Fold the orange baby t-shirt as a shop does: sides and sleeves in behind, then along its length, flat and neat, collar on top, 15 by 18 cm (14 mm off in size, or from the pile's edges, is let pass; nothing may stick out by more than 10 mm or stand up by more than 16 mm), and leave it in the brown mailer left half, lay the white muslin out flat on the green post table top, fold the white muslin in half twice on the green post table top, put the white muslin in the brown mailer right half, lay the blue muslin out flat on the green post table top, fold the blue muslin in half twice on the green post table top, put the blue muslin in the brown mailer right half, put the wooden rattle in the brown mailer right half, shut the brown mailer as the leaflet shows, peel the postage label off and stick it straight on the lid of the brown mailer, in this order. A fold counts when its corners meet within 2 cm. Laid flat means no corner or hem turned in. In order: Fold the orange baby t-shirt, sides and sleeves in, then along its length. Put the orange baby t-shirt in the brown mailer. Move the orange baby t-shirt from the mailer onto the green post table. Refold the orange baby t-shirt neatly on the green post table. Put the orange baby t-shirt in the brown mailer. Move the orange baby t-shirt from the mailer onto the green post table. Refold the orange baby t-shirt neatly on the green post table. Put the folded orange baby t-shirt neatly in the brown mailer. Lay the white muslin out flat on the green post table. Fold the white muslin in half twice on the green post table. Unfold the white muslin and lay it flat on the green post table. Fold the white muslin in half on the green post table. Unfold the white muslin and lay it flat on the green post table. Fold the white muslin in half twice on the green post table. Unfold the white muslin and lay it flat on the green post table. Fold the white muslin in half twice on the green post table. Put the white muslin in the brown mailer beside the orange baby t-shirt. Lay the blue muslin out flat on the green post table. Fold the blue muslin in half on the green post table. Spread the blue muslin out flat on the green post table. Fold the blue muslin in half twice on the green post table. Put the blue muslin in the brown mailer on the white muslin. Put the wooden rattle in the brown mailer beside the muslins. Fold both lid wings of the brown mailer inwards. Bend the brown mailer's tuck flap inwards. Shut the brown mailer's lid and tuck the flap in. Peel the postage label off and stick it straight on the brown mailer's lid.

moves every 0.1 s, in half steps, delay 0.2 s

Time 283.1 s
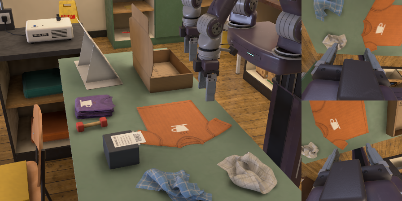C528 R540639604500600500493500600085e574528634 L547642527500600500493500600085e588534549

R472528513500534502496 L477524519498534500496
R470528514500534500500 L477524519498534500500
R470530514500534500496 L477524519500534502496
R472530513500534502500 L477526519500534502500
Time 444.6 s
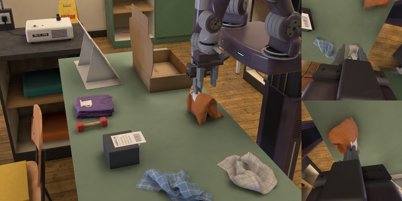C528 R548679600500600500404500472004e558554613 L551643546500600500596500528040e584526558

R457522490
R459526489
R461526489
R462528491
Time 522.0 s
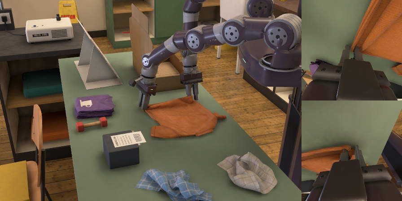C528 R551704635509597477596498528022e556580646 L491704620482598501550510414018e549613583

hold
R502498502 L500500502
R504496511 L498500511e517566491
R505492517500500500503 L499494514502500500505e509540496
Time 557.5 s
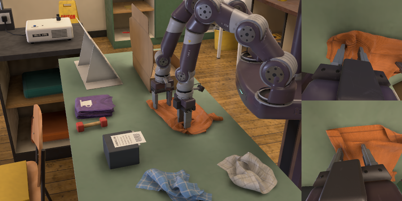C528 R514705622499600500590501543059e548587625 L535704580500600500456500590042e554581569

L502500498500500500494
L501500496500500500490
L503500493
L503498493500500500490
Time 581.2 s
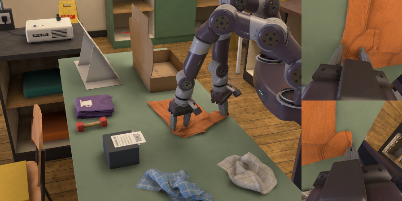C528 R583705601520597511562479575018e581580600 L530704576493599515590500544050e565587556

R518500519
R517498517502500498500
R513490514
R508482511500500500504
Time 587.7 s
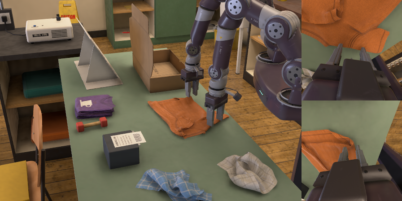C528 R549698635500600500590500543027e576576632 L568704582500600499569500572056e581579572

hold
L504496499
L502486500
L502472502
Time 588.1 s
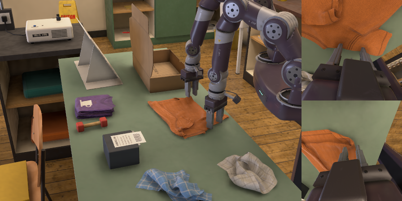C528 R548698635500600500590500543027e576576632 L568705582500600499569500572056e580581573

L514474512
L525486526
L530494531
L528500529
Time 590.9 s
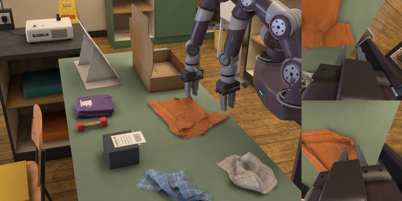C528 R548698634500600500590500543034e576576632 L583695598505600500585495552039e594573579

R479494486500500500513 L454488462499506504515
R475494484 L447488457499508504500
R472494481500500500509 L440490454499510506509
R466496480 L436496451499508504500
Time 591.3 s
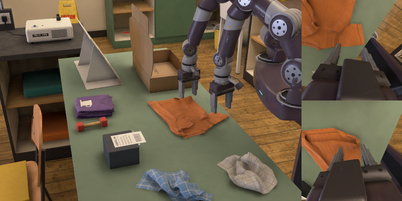C528 R543697632500600500590500543057e574577630 L572693590503600500588497547066e589571572

R463500478500500500508 L434504451498504502508
R459506477 L430516454
R459510477500502500506 L433524458498500502505
R470514481 L447530465
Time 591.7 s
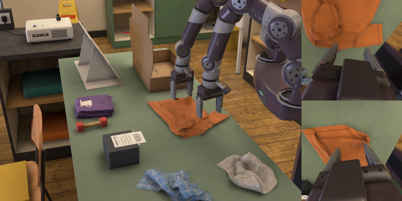C528 R534697627500600500590500543074e571581627 L557694580501600500590499544083e580573565

R481516487500500502500 L465532476
R490524492 L481534487
R495528497 L491532494
R500520500 L497518496
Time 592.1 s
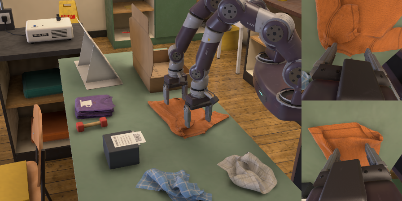C528 R529702624500600500590500543080e567586625 L548701575501600499590499544088e572580563

R502506500
L502498500
hold
hold
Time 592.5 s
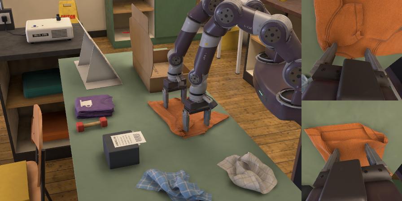C528 R529704624500600500590500543080e566588625 L548704574501600499590500544088e571582563

R500502500 L500504502
R500504500 L501508504
R502506500 L501508504
R504506499 L502506502
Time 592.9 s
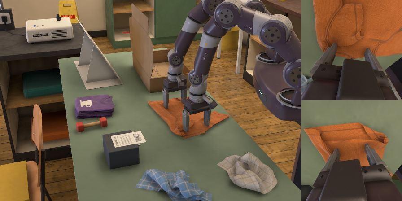C528 R528705624500600500590500543080e566589625 L548705575500600499590500544088e571583564

R502504500 L502506500
R502504500
hold
hold
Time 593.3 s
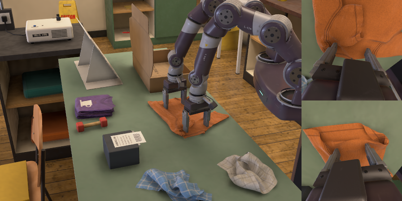C528 R528706624500600500590500543080e565590625 L547705575499600499590501544088e571584564

L505506495
L506506491
L508506488
L508506488
L510506488
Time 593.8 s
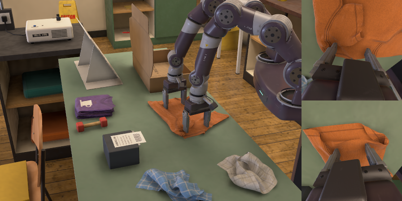C528 R528706624500600500590500543080e565590625 L548705574499600499590501543088e571583563

L510506488
L510506488
L510506488
L510506488
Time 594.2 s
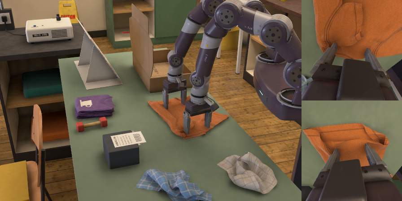C528 R528706624500600500590500543080e565590625 L548705572499600499590501544088e571583562

L510506490
L510506490
L510506488
L510506488
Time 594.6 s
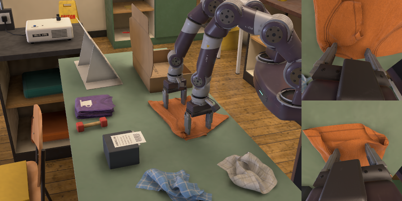C528 R528706624500600500590500543080e565590625 L549705571499600499590501543088e571583561

L510506488
L510506490
hold
hold
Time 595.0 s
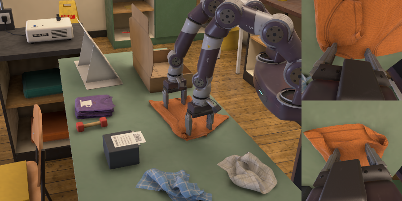C528 R528706624500600500590500543080e565590625 L550705569499600500590501543088e571582560

R502490500 L507490495
R502478502500500500496 L509476492499498496495
R504470501 L507464497
R507466503500500500491 L513458504500500498486
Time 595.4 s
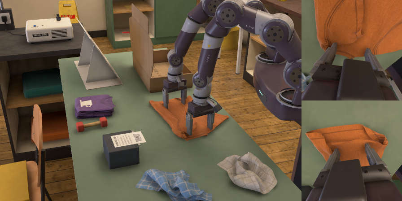C528 R528704624500600500590500543076e566588625 L551703568500600499590500544086e572580559

R516470507 L529458513
R525476512500500500492 L543462524500500498488
R531480514 L558468536
R536484518500500500490 L565474543502500498489
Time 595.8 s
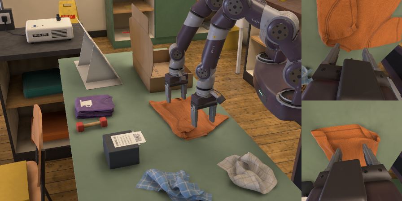C528 R531698626500600500590500543059e570582626 L556694571501600499590500544060e579572560

R538490519 L566480547
R538494517500500500491 L564488547502498498492
R536498518 L556496548501494496500
R534502518500500498492 L548502550501492496494
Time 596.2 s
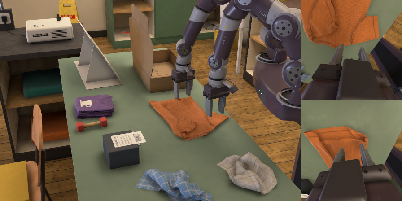C528 R539695630499600500590501543040e574577629 L570690581501600500590499544041e589568566

R529504515 L542504549501490496500
R527504513502500500496 L535504546501492496497
R524502510 L530504539501494496500
R520500506 L522502528502494498500
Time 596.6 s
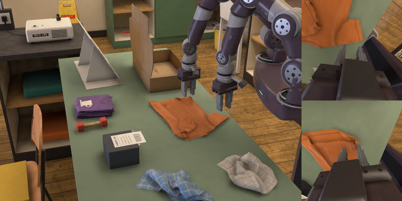C528 R546696633500600500590500543028e576576631 L580690592504600500587497550032e594569573

R511500504 L513502514502496498500
hold
hold
hold
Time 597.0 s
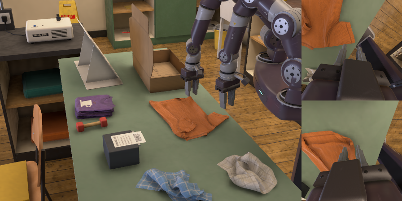C528 R548697635500600500590500543028e576576632 L583691596505600500585495552032e596570576

R504504497 L502510502500498502500
R504508497 L503524506500496502497
R502510498 L503530506500494502500
R502512498 L503528506
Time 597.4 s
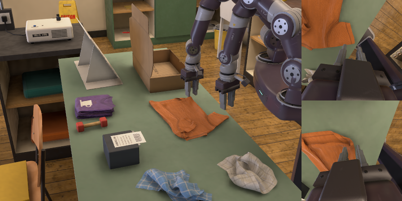C528 R548698635500600500590500543028e576576632 L583694597505600500584496554029e595572578

R504514497 L503528504500496502500
R504516499 L502528502
R502522500 L502528500
R500522498 L502526500
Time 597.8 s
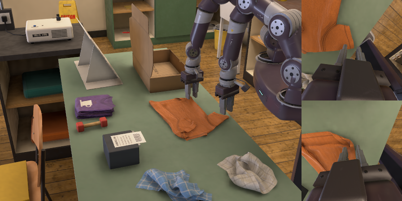C528 R549701634500600500590500543028e574579632 L583701598504600500583497556029e593577582

R502512498 L502516500
hold
hold
hold
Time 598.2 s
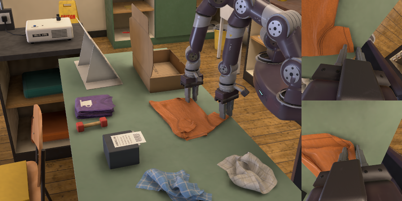C528 R549705634500600500590500543028e572582632 L583704598504600500583497556029e592581583

hold
R500500500
hold
R502502498 L502502498
R502502498
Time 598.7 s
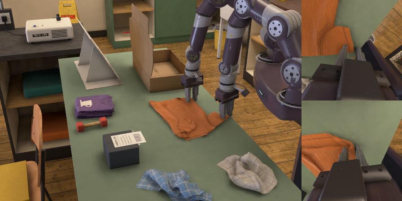C528 R549705635500600500590500543028e572582633 L583704598504600500583497556029e592581583

R502502498
R502502498
R502504500500500500496 L502500500500500500495
R502502498 L502502498
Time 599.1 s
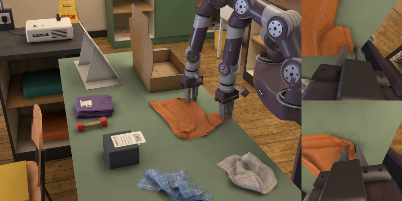C528 R548705634500600500590500543028e572583632 L583705598504600500583497556029e592581583

R502502498500500500496 L499502496500500500496
R500502498 L497500496
R500502498500500500496 L498502498500500500495
R497502496 L500502498
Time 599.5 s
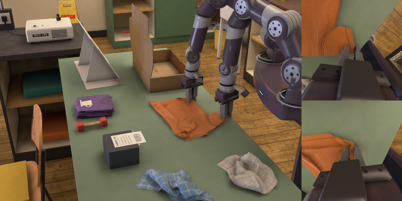C528 R548706634499600500590500543020e572583632 L583705598504600500582497556020e591581583

R500502498500500498496 L499500496500500500497
R500502498 L497502496
R500502498500500500497 L497502496500500500497
R499504496 L499502496
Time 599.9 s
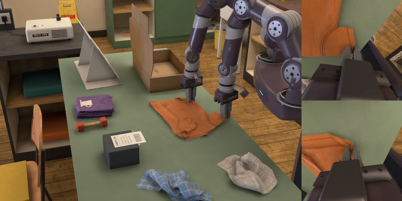C528 R548706634500600500590500543012e572583632 L582705598504600500583497556012e591581583

R500502498500500500495 L499502496500500500495
R498502498
L499502496
R499502496 L497502496
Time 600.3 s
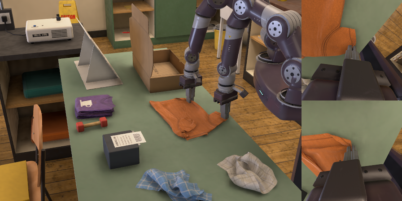C528 R547706634500600500590500543003e571583632 L581705597504600500583497556002e590581583

R497502496 L497502496
L499502496500498502490
hold
L502502498500500500500
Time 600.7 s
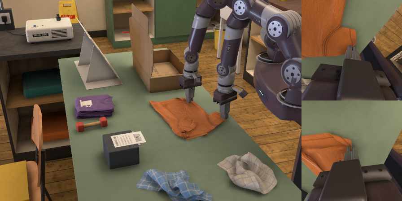C528 R546706634500600500590500543003e571583632 L581705597504600500583497556002e590581582

hold
hold
L502500498
R502500498
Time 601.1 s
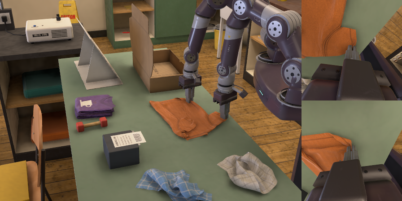C528 R546706633500600500590500543003e571583632 L581705597504600500582497557002e590581582

R502498498 L502498498
hold
R502498498 L502496498
R502496498
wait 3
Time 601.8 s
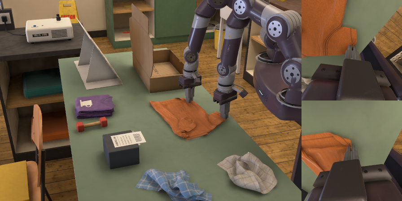C528 R546705633500600500590500543003e572583632 L581705597504600500582497557002e590581582

hold
R502494498502500500500 L498488498
R500490498 L495478497
R500486498 L495468495502502500500
R498482498502500498500 L493462493502502498500
